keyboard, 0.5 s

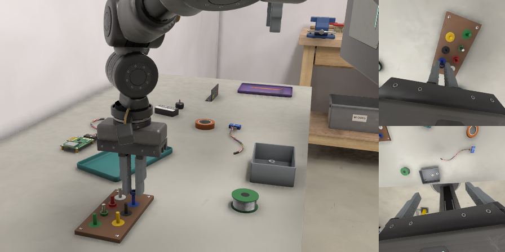R 181 81 910, 0 100 0, 12 0 99, 110. L -91 350 664, 0 100 0, -98 0 22, 13. Camera 393, 1 33 94, 100 -2 0

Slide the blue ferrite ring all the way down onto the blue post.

L> f12 x6
